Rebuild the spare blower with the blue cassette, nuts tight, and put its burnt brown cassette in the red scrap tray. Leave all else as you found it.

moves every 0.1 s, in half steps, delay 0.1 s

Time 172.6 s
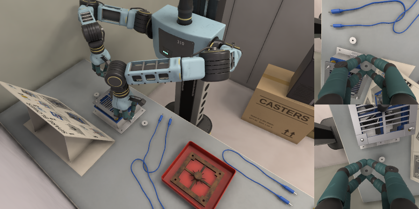C552 R429667428500600500429500430000t519495631i519507631m481505631r481492630e407625501 L459667369500600500471500404000t519505631i519492631m481493631r481506631e537605369

R554500457500390500500 L442498531500350500500
R550502461500392500500e503494444 L446502531500350500500
R544504468500392500500e503498452 L454504527500352502500
R534506474500390500500e504502460 L466508520500352502500
R524506482500408500500e502506472 L478508514500376502500
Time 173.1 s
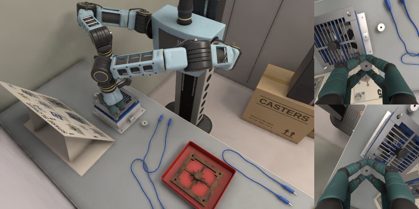C552 R439667420499600500498500400000t519495631i519507631m481505631r481492630e407624489 L448667374501600500569500427000t519505631i519492631m481493631r481506631e525604379

R514506490500442500500 L490506506500420502500
R508502496
L502498502
R504498500498498500500
hold
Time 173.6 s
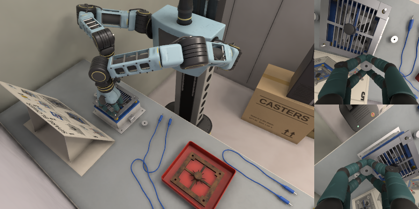C552 R441668418500600500530500405000t519495631i519507631m481505631r481492630e407624486 L446668375500600500594500465000t519505631i519492631m481493631r481506631e522604382

hold
R502510502 L504510500
R504520500 L504520498
R504524500 L504524498
R502522500 L504520500
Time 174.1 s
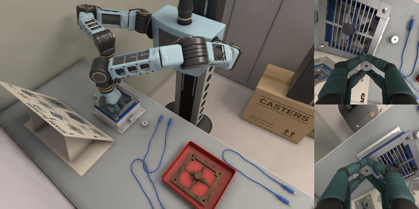C552 R441670418500600499531500405000t519495631i519507631m481505631r481492630e407625486 L446670375500600500594500465000t519505631i519492631m481493631r481506631e522604382

R502516500 L504516500
R502512502 L504512500
R504510502t500505498i500493497r500505498 L504510500
Rt500505499i500493498m500495498r500504499 L504508500
R502504500
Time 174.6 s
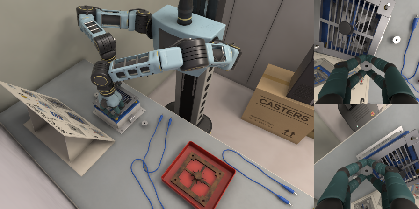C552 R441673418500600499530500405000t519495631i519507631m481505631r481492630e407627486 L446673375500600500594500465000t519505631i519492631m481493631r481506631e522605381

Li500506498m500504498r500496498
Lm500505498r500495498
Rt500505498i500492497m500494498r500506498
Rt500506497i500491496m500493497 Li500507497
hold
R502500500500526500500t500508496i500487494m500489494r500510495 L502500500500526500500t500493497i500511495m500510495r500491496
R502500500500574500500t500509495i500485492m500487493r500512494 L502500500500574500500t500492496i500513494m500512494r500489494
R502500500500618500500t500510495e502490500 L502500500500618500500
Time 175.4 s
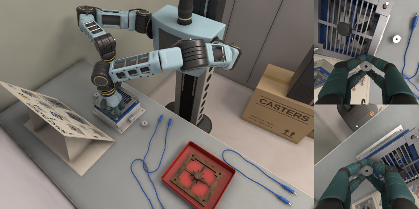C552 R441673418500600500524500403000t519496631i519507632m481504631r481494630e407627486 L446673375500600500591500458000t519504630i519492631m481494630r481506630e522605381

R502500502500646500500t499505498i500489495m500491496r500508497 L502500502500646500500
R502498502500656500500t499506497i500488494m500490495r500509496e504482502 L502500502498656500500r500489495
R502498502500658498500 L502500502498658500500
R502500502500660500500t499506497i500490495m500491495r500507496 L502500502500658500500e498520488
R502498502500660500500t499507496i500488494m500489494r500509495 L502500502500660500500
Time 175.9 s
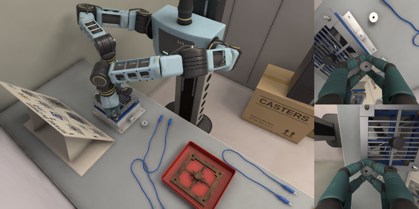C552 R441674418500600500430500428000t519497630i519504630m481502630r481496629e407624487 L446673375500600500513500401000t519504630i519492631m481494630r481506630e522609378

R502498502500660500500 L504500502500660500500
R502498502500660500500r500509496e504484502 L504500502500660500500
R504498502500660500500m500490495 L504500502500660500500
R504498500500660500500 L504500500500660500500
R504498500500660500500e506480502 L504500500500660502500
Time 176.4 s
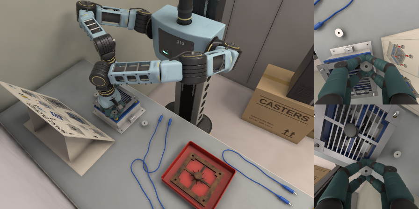C552 R441674418500600500405500532000t519497630i519504630m481502630r481495630e408621487 L445674375501600500416501446000t519504630i519492631m481495630r481506630e522613375

R504498500500658500500 L504500500500658502500
R502500500500658502500 L504500500500658502500
R502500500500658502500 L504500500500658500500
R502498500500660500500 L504500500500660500500e498514496
R502498500500660500500e508480498 L504500500500660500500
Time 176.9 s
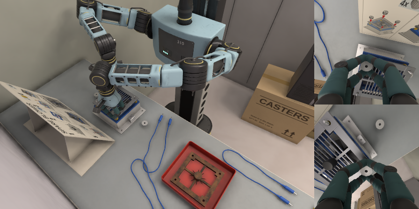C552 R441674418500600500487500599000t519497630i519504630m481502630r481496629e409618488 L446674375500600500414500551000t519504630i519493631m481495630r481506630e522618373

R502500500500660500500 L504500500500660500500
R502498500500660500500 L504500500500660500500
R502498500500660500500e508480500 L504500500500660500500
R502500500500660500500 L504500500500660500500
R502498500500660500500 L504500500500660500500
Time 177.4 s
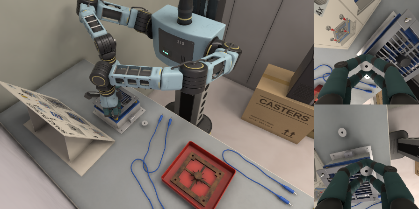C552 R441674418500600499584500555000t519497630i519504630m481503630r481496629e410615488 L446674375500600500509500600000t519504630i519492631m481495630r481506630e522620372

R502500502502660500500e510476500 L504500500500658500500
R502500502500660498500 L502500500500658500500
R502500502500660500500 L502500500500660500500
R502498502500632500500 L502500500500634500500
R502498502500584500500 L502500500500586500500
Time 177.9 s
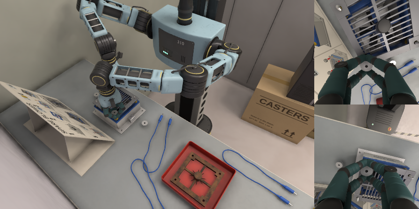C552 R441674418500600499586500449000t519497630i519504631m481503630r481496629e412610489 L446674375500600500594500535000t519504630i519492631m481495630r481506630e522623371

R502498502500540500500
hold
hold
hold
R502500502500450500500t500507497i500488494e498504498 L502500500500450500500m500510495
